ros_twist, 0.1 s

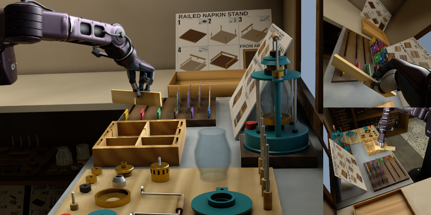R 498 -195 936, 4 0 -100, 78 63 3, 2, tips 12 30 105, 21 44 106, 6 46 105, -9 35 47, -18 35 43. Base. Camera 402 -1701 1263, 10 97 -24, 99 -12 -6

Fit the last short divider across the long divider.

twist: {linear: {x: 0.007, y: -0.150, z: 0.003}, angular: {x: -0.01, y: 0.00, z: 0.68}}
gripper: {position: 0.000}
thumb: {thumb_x: 0.016, thumb_y: 0.003, thumb_z: 0.010}
index: {index_x: 0.000, index_y: 0.000, index_z: 0.000}
middle: {middle_x: 0.000, middle_y: 0.000, middle_z: 0.000}
ring: {ring_x: 0.000, ring_y: 0.000, ring_z: 0.000}
little: {little_x: 0.000, little_y: 0.000, little_z: 0.000}
cmd_vel: {linear: {x: 0.000, y: 0.000}, angular: {z: 0.00}}
